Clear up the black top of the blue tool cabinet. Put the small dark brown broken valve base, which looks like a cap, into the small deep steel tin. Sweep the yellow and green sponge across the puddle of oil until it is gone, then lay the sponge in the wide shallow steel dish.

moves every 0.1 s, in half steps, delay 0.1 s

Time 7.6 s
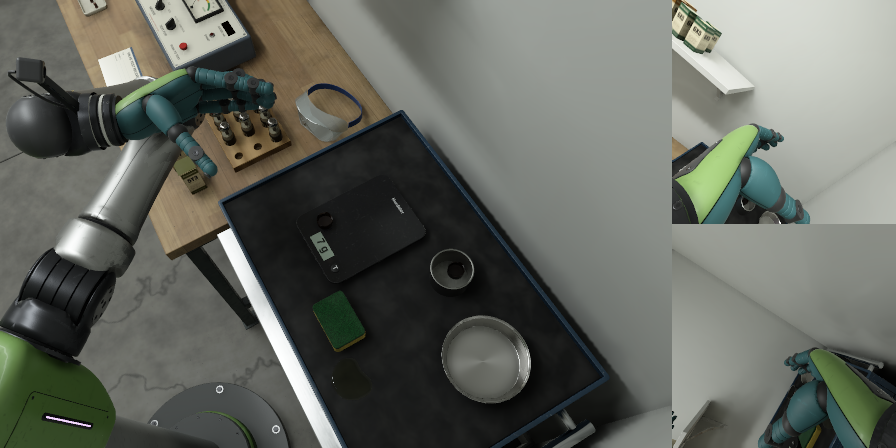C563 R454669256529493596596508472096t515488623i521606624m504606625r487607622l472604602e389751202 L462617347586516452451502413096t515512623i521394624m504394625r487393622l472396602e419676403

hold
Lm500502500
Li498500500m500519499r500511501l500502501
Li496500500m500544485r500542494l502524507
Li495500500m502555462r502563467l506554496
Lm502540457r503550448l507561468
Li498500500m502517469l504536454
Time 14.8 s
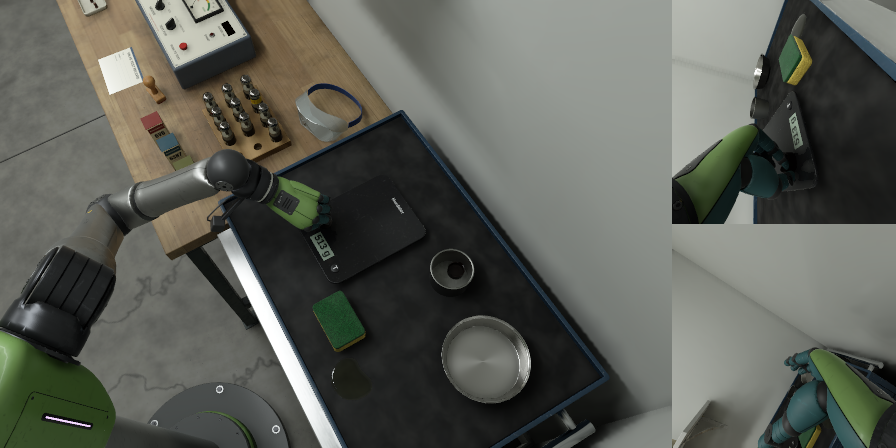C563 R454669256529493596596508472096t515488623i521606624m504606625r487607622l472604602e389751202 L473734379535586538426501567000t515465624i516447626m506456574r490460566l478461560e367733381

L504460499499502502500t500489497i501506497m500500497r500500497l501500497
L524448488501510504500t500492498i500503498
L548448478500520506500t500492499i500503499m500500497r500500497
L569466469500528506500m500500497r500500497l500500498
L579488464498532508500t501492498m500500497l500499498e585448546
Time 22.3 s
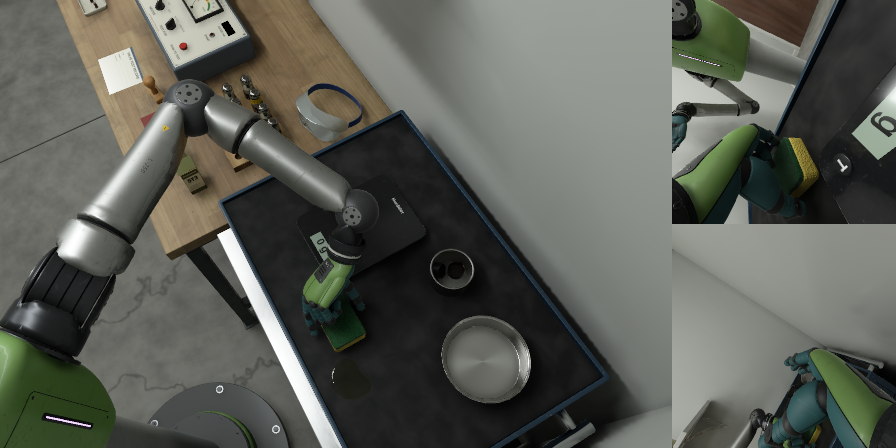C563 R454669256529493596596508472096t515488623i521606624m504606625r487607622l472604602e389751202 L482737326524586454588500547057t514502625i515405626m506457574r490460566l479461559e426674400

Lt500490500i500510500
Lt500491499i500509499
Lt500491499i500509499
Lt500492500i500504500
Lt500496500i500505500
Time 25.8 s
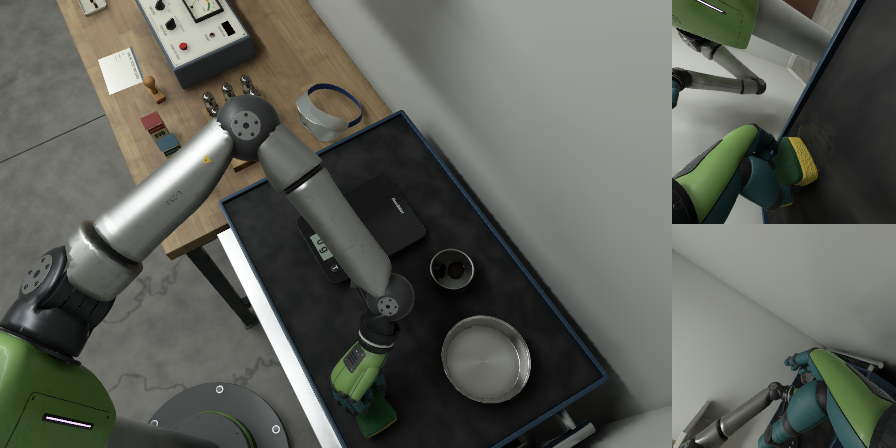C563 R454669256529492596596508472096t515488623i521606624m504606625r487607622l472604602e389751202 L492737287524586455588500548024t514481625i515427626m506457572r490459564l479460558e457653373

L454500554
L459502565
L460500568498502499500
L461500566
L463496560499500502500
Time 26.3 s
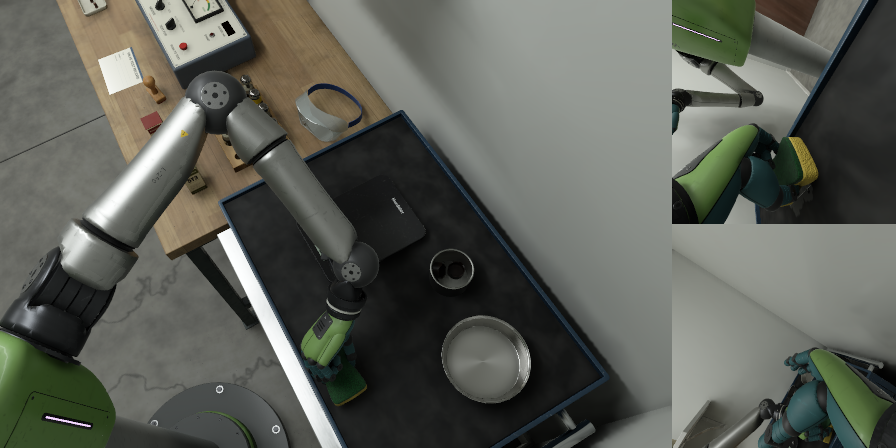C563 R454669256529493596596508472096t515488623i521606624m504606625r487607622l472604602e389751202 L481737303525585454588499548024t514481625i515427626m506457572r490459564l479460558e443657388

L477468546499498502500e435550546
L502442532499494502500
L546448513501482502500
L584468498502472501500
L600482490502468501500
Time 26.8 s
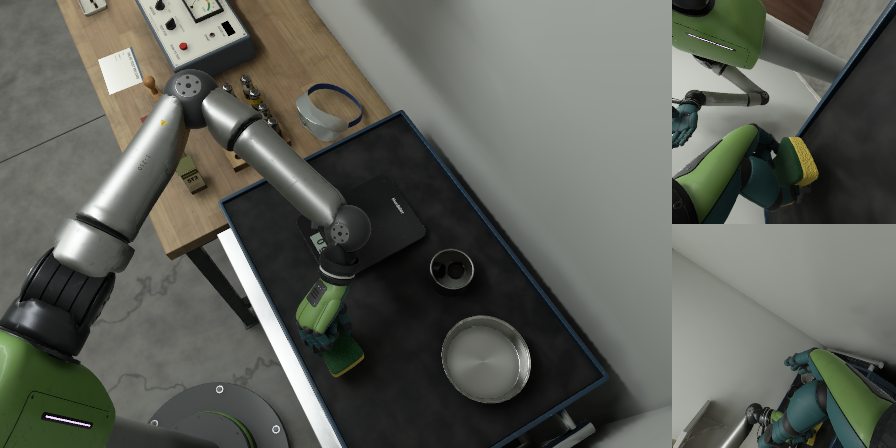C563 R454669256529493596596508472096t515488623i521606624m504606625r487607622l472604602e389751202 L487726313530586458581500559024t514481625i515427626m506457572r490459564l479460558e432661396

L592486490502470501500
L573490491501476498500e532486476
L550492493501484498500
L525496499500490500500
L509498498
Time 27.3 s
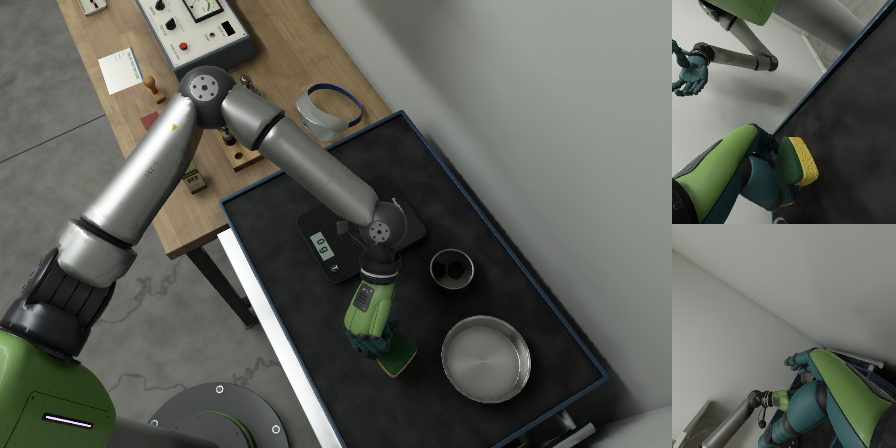C563 R454669256529493596596508472096t515488623i521606624m504606625r487607622l472604602e389751202 L504724310537586465568500573024t514481625i515427626m506457572r490459564l479460558e440655389

hold
hold
L521498500501494498500
L547496496501484498500
L572494495500476500500
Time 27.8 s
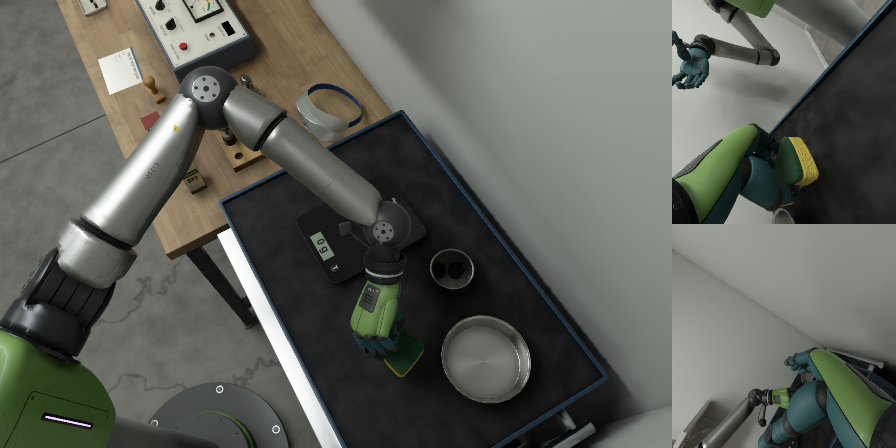C563 R454669256529493596596508472096t515488623i521606624m504606625r487607622l472604602e389751202 L509724309540586467564500577024t514481625i515427626m506457572r490459564l479460558e442654387

L588492495500470500500
L599490494500468500500e542496462
L602490493501466498500
L597490494501466498500
L587490493501470498500e536504458
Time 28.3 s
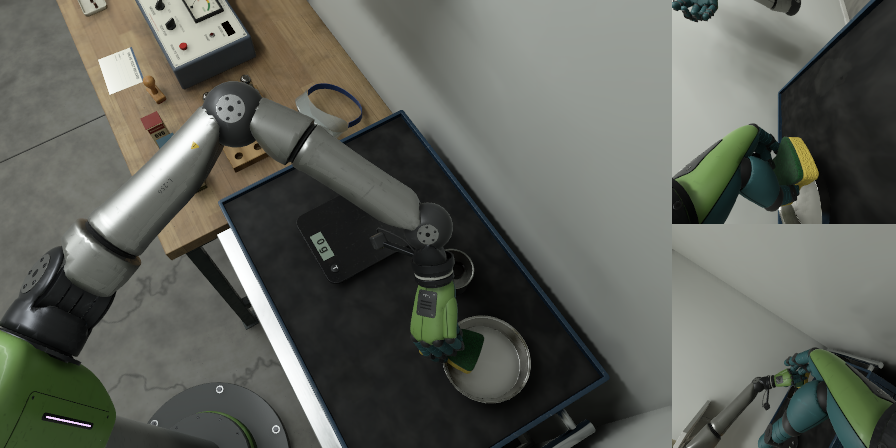C563 R454669256529493596596508472096t515488623i521606624m504606625r487607622l472604602e389751202 L535721307547586480539500592024t514481625i515427626m506457572r490459564l479460558e454652376

L568492496501478498500e529508469
L548496499501484498500
L523496498
hold
hold
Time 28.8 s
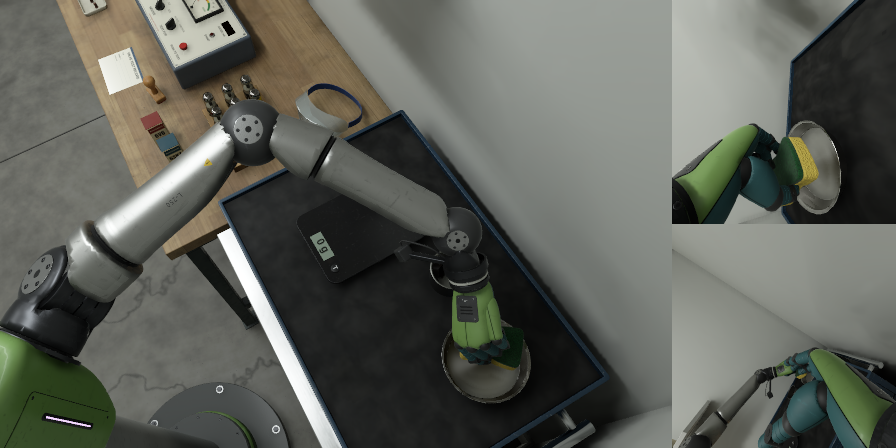C563 R454669256529493596596508472096t515488623i521606624m504606625r487607622l472604602e389751202 L546720306550586486527500596024t514481625i515427626m506457572r490459564l479460558e458653370

hold
L502500494500492500500
L502500486500484500500
L500508477500478500500
L501518475500476500500e501498496
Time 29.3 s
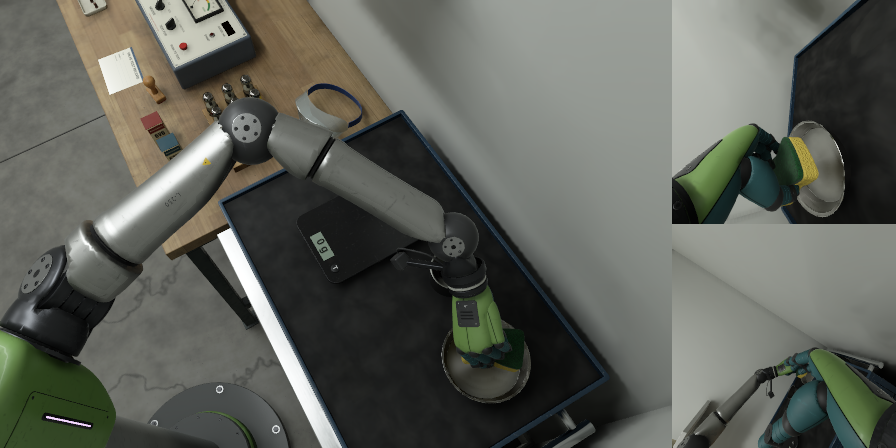C563 R454669256529493596596508472096t515488623i521606624m504606625r487607622l472604602e389751202 L546720304551586490519500598024t514481625i515427626m506457572r490459564l479460558e458652370

L500536484500484500500e507514498
L499552496e509524498
L500550500
L499534502
L499516502
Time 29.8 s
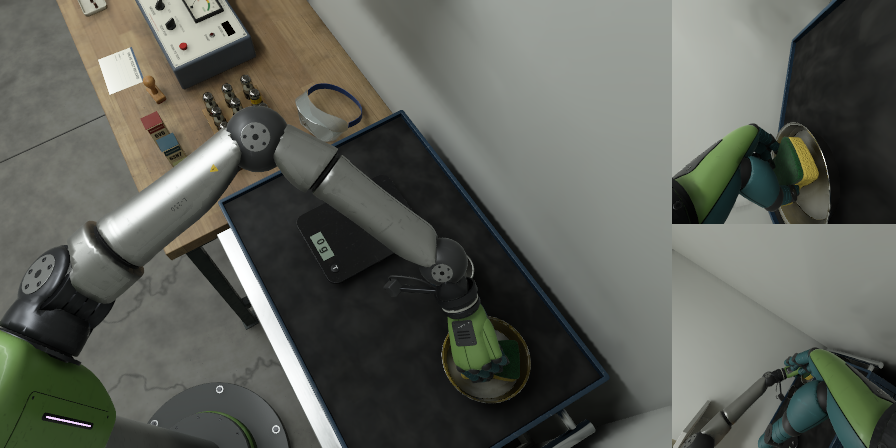C563 R454669256529493596596508472096t515488623i521606624m504606625r487607622l472604602e389751202 L546732301551586495510500600024t514481625i515427626m506457572r490459564l479460558e460656369

hold
L500502500
hold
L500500500i501506499
Lt500499500i500501500m500499501r500500501l500500501
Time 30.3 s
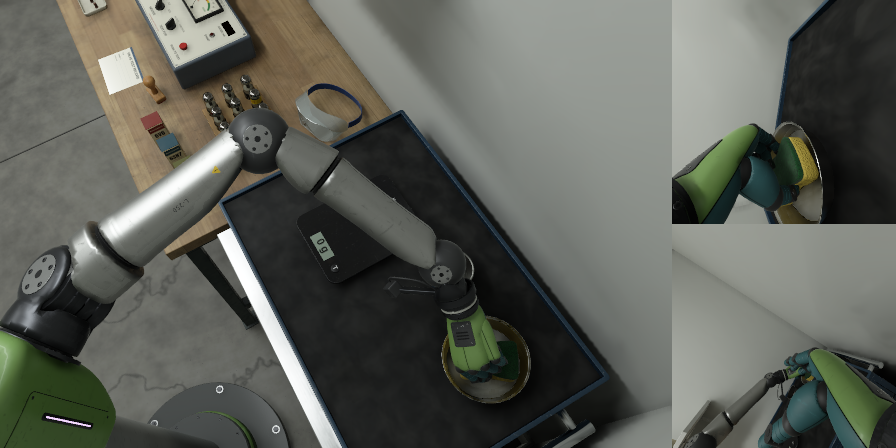C563 R454669256529493596596508472096t515488623i521606624m504606625r487607622l472604602e389751202 L546733302551586495510500600024t514481625i515427626m506457572r490459564l479460558e460656369

L500498500t500510500i500490500
Lt500516500i500484500m500500502r500500502
Lt501514499i501486499l501500501
Lt501510499i501490499
L500498500t500503499i500497499
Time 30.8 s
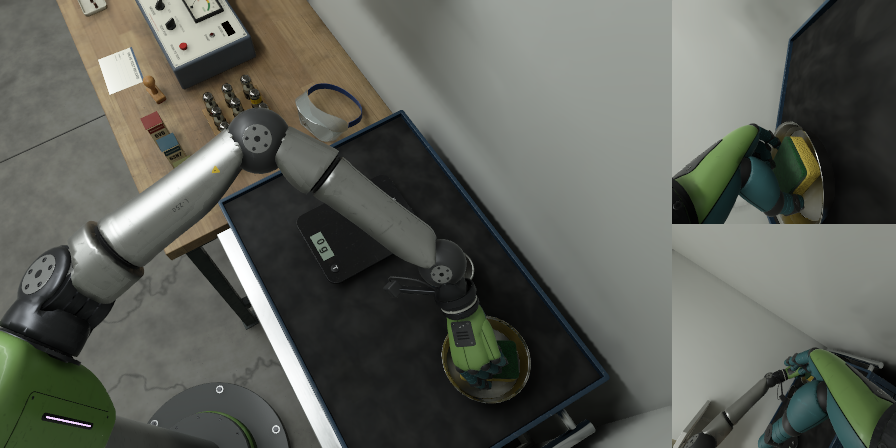C563 R454669256529493596596508472096t515488623i521606624m504606625r487607622l472604602e389751202 L546732302551586495510500600049t515497624i515409626m506457574r490459566l479461559e460656369

L500482500
L498464499t500499500
L494440498
L484424500
L465416499498500499500
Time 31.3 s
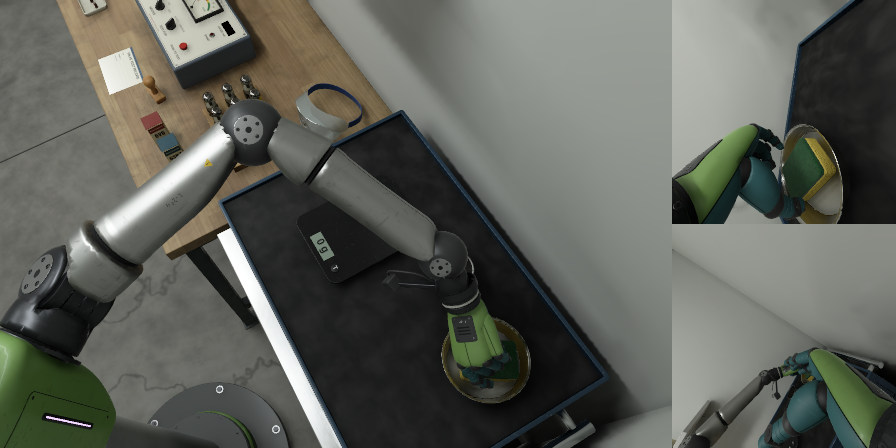C563 R454669256529493596596508472096t515488623i521606624m504606625r487607622l472604602e389751202 L544720302551586495510500600051t515498624i515408625m506457575r490459566l479461560e457650371

L452418501
L448424502
L450434501499500502500
L460450501
L475466501
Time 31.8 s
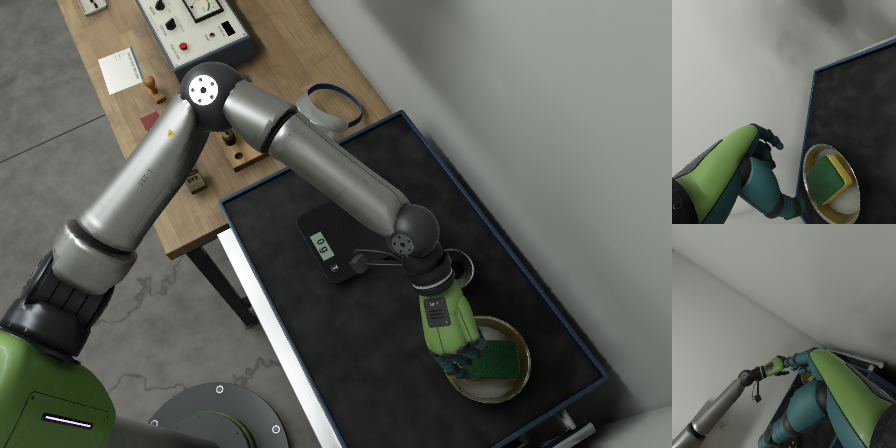C563 R453669256529493596596508472096t515488623i521606624m504606625r487607622l472604602e389751202 L531701303552586495509500600051t515498624i515408625m506457575r490459566l479461560e446640379

L487482501
hold
hold
hold
hold
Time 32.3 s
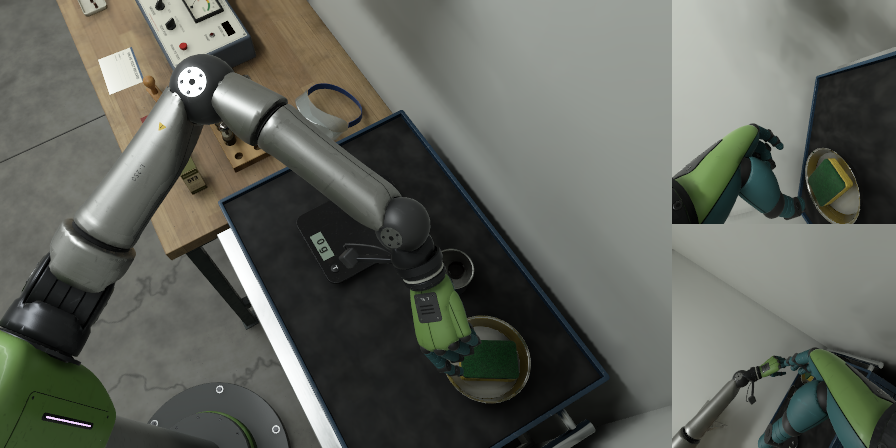C563 R454669256529493596596508472096t515488623i521606624m504606625r487607622l472604602e389751202 L530699303551586495509500600051t515498624i515408625m506457575r490459566l479461560e444639380

hold
hold
hold
hold
hold
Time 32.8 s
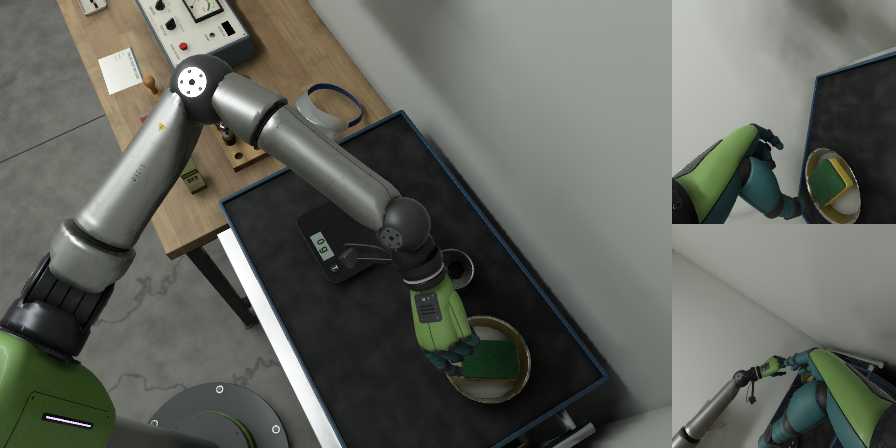C563 R454669256529493596596508472096t515488623i521606624m504606625r487607622l472604602e389751202 L530699303551586495509500600051t515498624i515408625m506457575r490459566l479461560e444639379

hold
hold
hold
hold
hold
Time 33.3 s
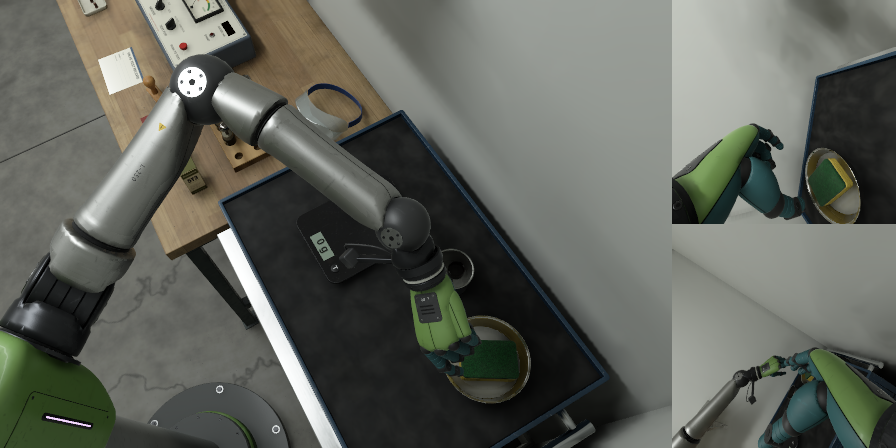C563 R454669256529493596596508472096t515488623i521606624m504606625r487607622l472604602e389751202 L530699303551586495509500600051t515498624i515408625m506457575r490459566l479461560e444639379

hold
hold
hold
hold
hold
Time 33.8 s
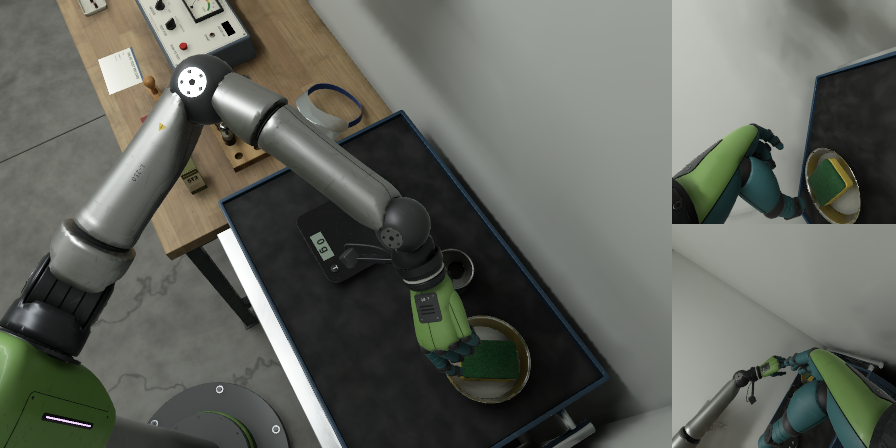C563 R454669256529493596596508472096t515488623i521606624m504606625r487607622l472604602e389751202 L530699303551586495509500600051t515498624i515408625m506457575r490459566l479461560e444639379

done
